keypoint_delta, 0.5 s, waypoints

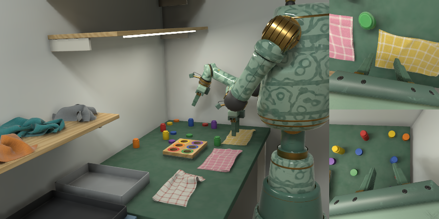R 151 420 1843, -43 88 20, 21 -12 97, 45. L 327 518 1564, 0 100 1, 43 -1 90, 53. Base. Camera 579, -1 24 97, 100 5 0

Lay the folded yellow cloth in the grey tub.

R500500500 L498547505499498503503502511 B500500500
